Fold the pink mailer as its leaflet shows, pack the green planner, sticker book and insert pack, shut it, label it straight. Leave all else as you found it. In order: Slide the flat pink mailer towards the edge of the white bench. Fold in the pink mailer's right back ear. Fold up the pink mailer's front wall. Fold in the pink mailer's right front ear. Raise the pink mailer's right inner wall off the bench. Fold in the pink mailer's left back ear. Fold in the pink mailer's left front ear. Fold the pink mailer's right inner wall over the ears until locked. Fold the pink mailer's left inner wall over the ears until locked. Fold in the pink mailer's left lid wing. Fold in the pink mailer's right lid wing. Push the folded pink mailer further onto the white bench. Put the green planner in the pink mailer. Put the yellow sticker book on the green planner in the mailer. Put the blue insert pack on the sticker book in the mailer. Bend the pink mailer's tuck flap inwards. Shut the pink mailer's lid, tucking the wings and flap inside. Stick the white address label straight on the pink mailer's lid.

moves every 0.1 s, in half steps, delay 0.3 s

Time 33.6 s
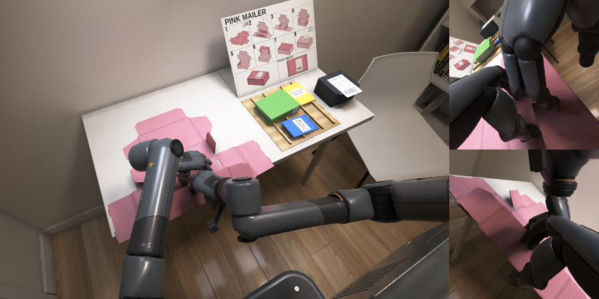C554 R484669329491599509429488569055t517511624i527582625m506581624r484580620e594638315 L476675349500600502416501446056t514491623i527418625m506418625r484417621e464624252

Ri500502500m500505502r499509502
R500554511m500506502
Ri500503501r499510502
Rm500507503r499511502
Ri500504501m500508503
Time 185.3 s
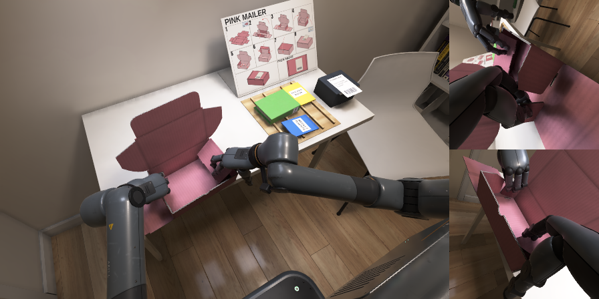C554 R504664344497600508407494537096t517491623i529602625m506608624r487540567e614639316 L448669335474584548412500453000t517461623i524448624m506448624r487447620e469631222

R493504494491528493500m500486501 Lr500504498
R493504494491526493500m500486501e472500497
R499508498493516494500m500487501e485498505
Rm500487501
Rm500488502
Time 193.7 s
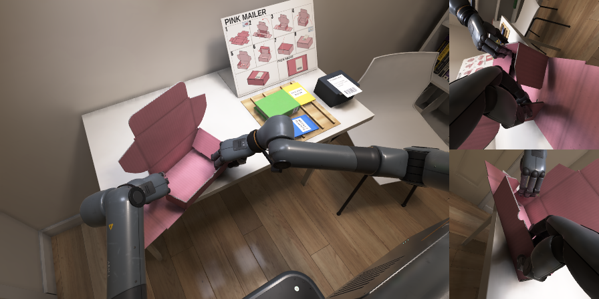C554 R502668358486597518401488490011t519543617i526574624m506567621r487540563e619629333 L448668335475584548412500453000t517461623i524448624m506447624r487446620e469631222

R490512517515466494500t496472505m500509504
R490508517517466495500t499490501i500497500m500505502
R492506517519466494500t500501500
R494508516519466494500t498505499m500501500
R494510516519468494500t495506499m500499500
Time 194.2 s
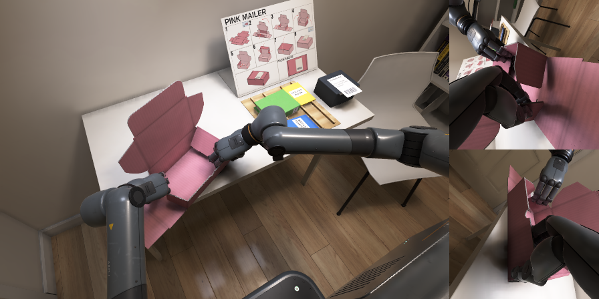C554 R500669363482594528409494459038t517517625i526571625m506572626r487540566e616620342 L448668335475584548412500453000t517461623i524448624m506447624r487447620e469631222

R498510512515478495500t493508498m500499499
R502512506t490507498i500496499m500495498
Rt489511498i500494499m500493498r500500498
Rr500500497
hold
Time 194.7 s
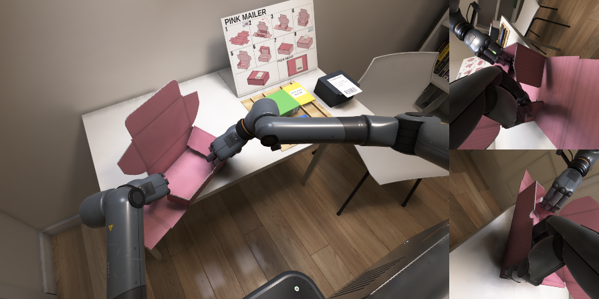C554 R497668366479592534419502442040t528516624i526573625m506574626r487540567e611614347 L448668335475584548412500453000t518461623i524448624m506448624r487448619e469631222

Rr500500498
Rt490510499
R507512495508494499500
R510512489508498499500
R511512480510500498500
R512512473510504498500r500500499
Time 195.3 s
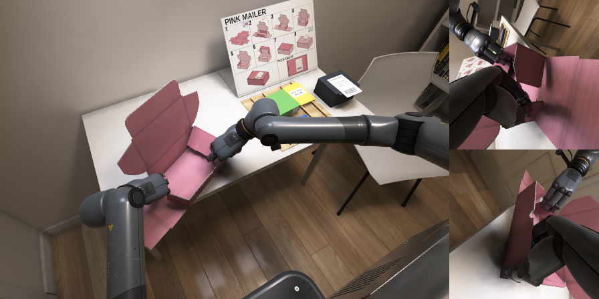C554 R497668366479592533419502442038t528517624i526571625m506571625r487540563e611614347 L448668335475584547412500453000t518461623i524448624m506448624r487448619e469631222

R513512466508506499500
R511512460508508499500
R508512457507510497500r500501499 L493512499
R506512454507510497500
R506512454507510497500t490511498 L491512500
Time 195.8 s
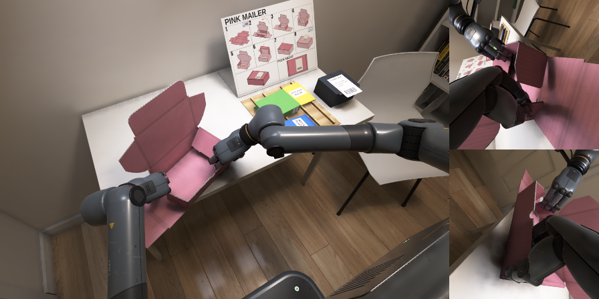C554 R500668362482592536413502450037t528516624i526569625m506570625r487540562e615618344 L448668335475584548412500453000t517461623i524448624m506447624r487446620e469631222

R506510454507510497500
R504510455507510497500
R501510458507510497500
R501510462507508497500
R500510465507506497500 L493514503
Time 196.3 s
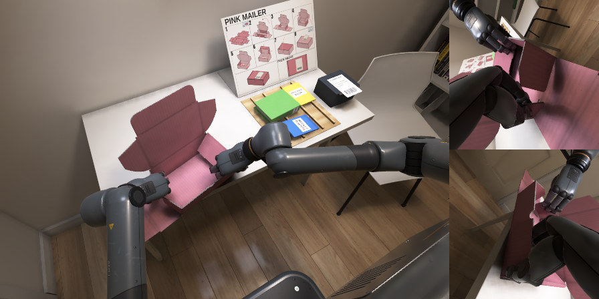C554 R502668351488592538406503465037t527516624i526569625m506570625r487541561e617625337 L448668335475584548412500453000t517461623i524448623m506447625r487445620e469631222

R500510470507504495500
R500510476507502495500
R499510483
hold
hold
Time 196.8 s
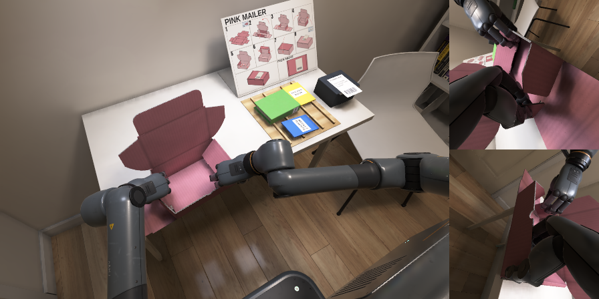C554 R502668343494592539402502479037t527516624i526569625m506570625r487541561e616631330 L448668335475584548412500453000t517462623i524449623m506447625r487445620e469631222

hold
Rt498483500i500501500m500500501
Rt498478499i500501500m500501500
Rt497478498i500501500 Li499511495m500514493
Rt497483497i500499500m500499499
Rt499494499i500498500m500499500
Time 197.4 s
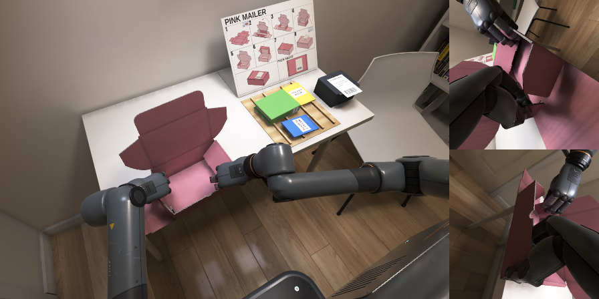C554 R503668342494592539402502481038t527515624i526569624m506569625r487541561e616632329 L448668335475584548411500453000t517462623i524449623m506447625r487444620e469631222

Rt500501500
Rt501505501
Rt501505501
hold
hold
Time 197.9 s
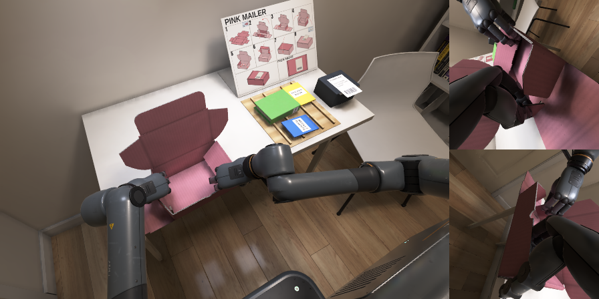C554 R502668341494591541402503479062t524491623i526570625m506570625r487541561e616632329 L448668335475584548411500453000t516462623i524449623m506447625r487444621e469631222

R501508508503494497500t500501500
R501504517501490497500
R495504524501488497500
R491504524501486497500i500497500
R488504523502484499500i500499500
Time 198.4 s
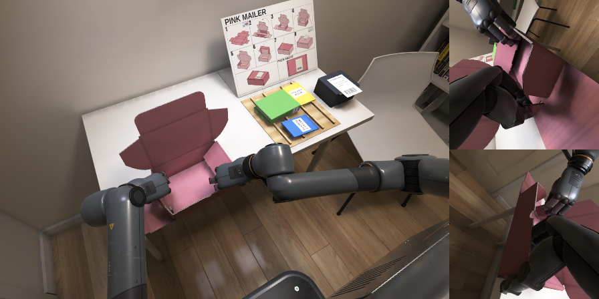C554 R502668342494591541403503478057t525496623i526570625m506570625r487541561e616631330 L448668335475584548411500454000t516462623i524449623m506447625r487444621e469631222

R485504522504486498500
R485504520502488499500
R485504520502486499500
R485504522502486499500
R487504521501488497500t500501501
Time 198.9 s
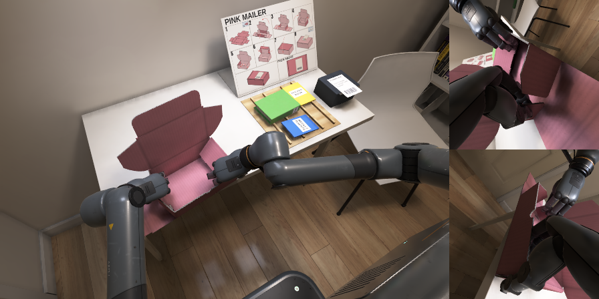C554 R500668348490591541406505466056t525497623i526569625m506570625r487541561e614627335 L448668335474584548412500453000t517462623i524449623m506447624r487446620e469631222

R489502516502488499500t500502501
R492502508500488500500t500504501
R495502504500492500500t500505501
Rt500506501 Li499514493
hold
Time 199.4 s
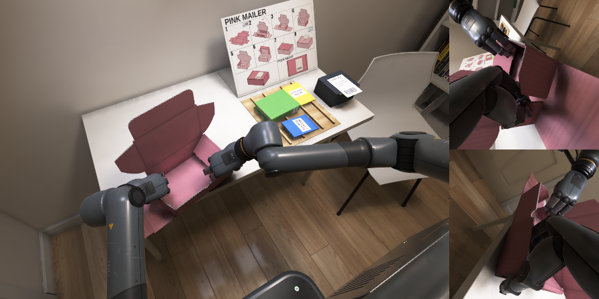C554 R497668353486590540411506456058t525495624i526569625m506570625r487541561e612623340 L447669335474584547412500453000t518461623i524447624m506449624r487449619e469631222

hold
Rt488490498
Rt488493499
hold
Rt494495497
Rt494495496
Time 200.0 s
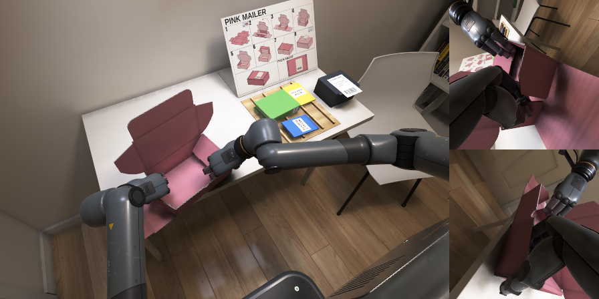C554 R496668353485590540412506453062t521490623i526570625m506570625r487541561e612622341 L447669335474584547412500452000t518461623i524447624m506449624r487449619e469631222

Rt494496497
Rt496503501
Rt499506503
Rt500504502 Lt504473487
Rt500501500
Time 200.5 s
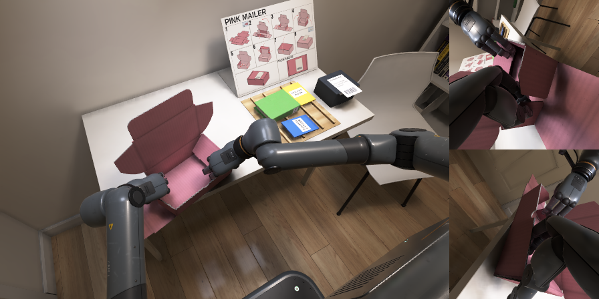C554 R496668353485591540412506453069t510484619i526569625m506570625r487541561e612622341 L447669335474584547412500452000t518461623i524447624m506449624r487449619e469632222

hold
Rt500501500
Rt500504501
R500502500499498498500t500501501
R500502504495494493500t500499500
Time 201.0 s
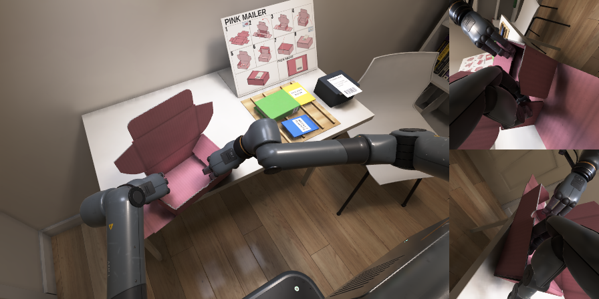C554 R496668353485591540412506453066t509487621i526569625m506570625r487541561e612622341 L447669335474584547412500452000t518461623i524447624m506449624r487449619e469632222

R500502509490488491500t499500500
R498500510487486490500t499501500
R498500510484486489500t499502500
R496500506484484489500t499504501i500499500
R496500506484484489500t500504501 Li499515493r500500501
R494500507483486490500t500504501
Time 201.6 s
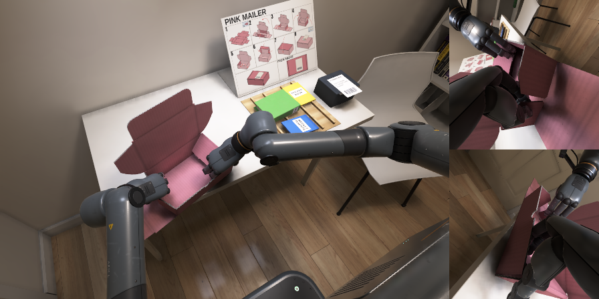C554 R496669354488594533415507447067t510486621i526570625m506570625r487541561e609618344 L447669335474584547412500452000t518461623i524447624m506449624r487449619e469632222

R496500506483486492500t500504501
R498500505489492494500t500504502
R499500503497498497500t501504502 Lr500502499
Rt501504502
Rt500503500
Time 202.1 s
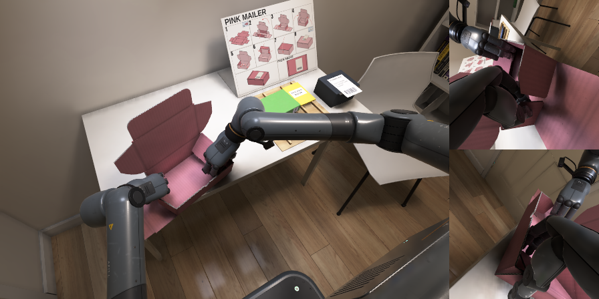C554 R496668356493598517424506435062t509491622i526570625m506570625r487541561e602613348 L447669335474584547412500452000t518461623i524447624m506449624r487449620e469632222

R499502503t507506502i500496499m500497499r500499505
R502506510500498500500t507518504i499490498m500491497r500499503
R506506519500496500500t505510502i499493498m500494498r500500501
R506506519500496500500t500503500i500497499m500497499r500500498
R505508515t497498499i500498500m500499500
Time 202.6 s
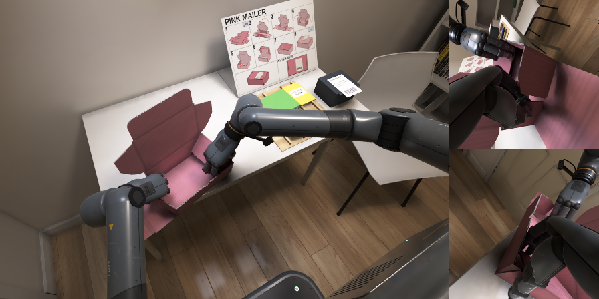C554 R496668356494599515425506434058t511495623i526570625m506569625r487541562e601612348 L447669335474584547412500452000t518461623i524447624m506449624r487449619e469632222

R503508512t501498500i500499500
R503506512
R504506514
R504508514
R505508511r500500501 L498506501
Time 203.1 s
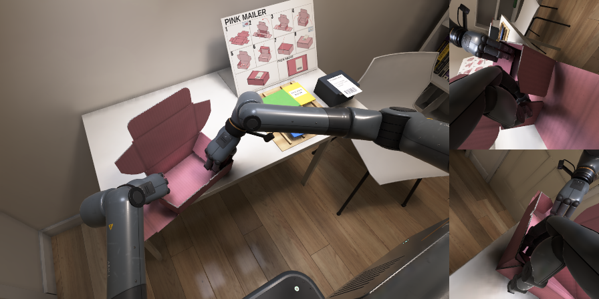C554 R497668359493599515426505432049t514501625i525566624m506566623r487540563e600612348 L447669335474584548412500452000t517461623i524447624m506449624r487449619e469632222

R508508509
R509508511503502497500
R511508510
R511508510
R511508510
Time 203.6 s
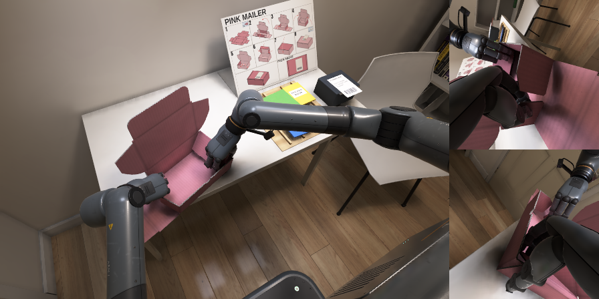C554 R497668361493599515426505432049t517501625i525567624m506567624r487540563e600611349 L447669335475584548412500453000t517461623i524447624m506449624r487449619e469632222

R510508509497500499500
R510508509496498502500
R510508509497498503500
R510506509497500503500
R508504509493500505500
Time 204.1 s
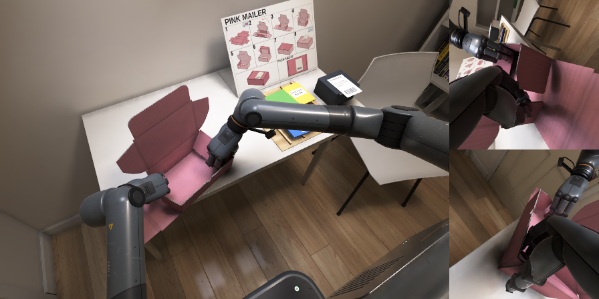C554 R498668362493599515426505433051t517501625i525568624m506569624r487540564e601611349 L447669335475584548412500453000t517461623i524447624m506448624r487448620e469631222

R508502509490498507500
R508502509491498508500e511500500
R508502508491498510500
R508500508491498510500 Lt504474488i499514494r500504498
R507500506491498508500
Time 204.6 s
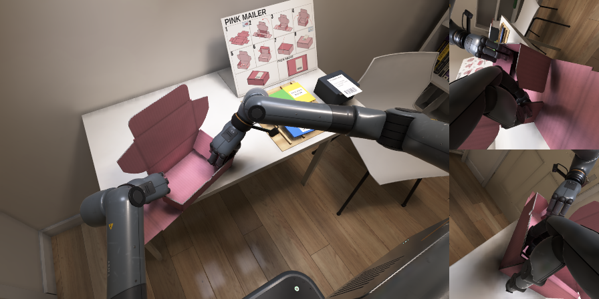C554 R499668363487599509427496432051t517501625i525568624m506568625r487540564e603612348 L448669335475584548412500453000t517461623i524447624m506448624r487448620e469631222

R505500507489498509500
R505500507490498511500
R504500505490498511500i500497500
R504500505491498510500
hold
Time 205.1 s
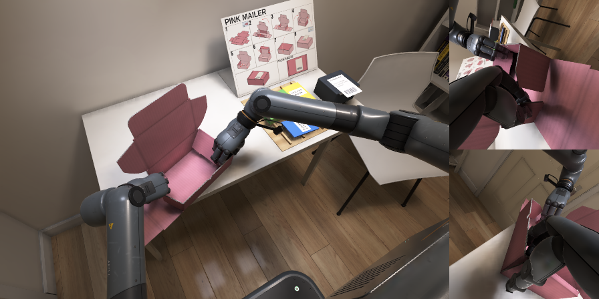C554 R500668364477597500429483431049t517501625i525567624m506567624r487540564e605614347 L448669335475584548412500453000t517461623i524447624m506448624r487448620e469631222

R501502502498498501500t500501500
R501502502
Rm500498500
hold
Ri500497499
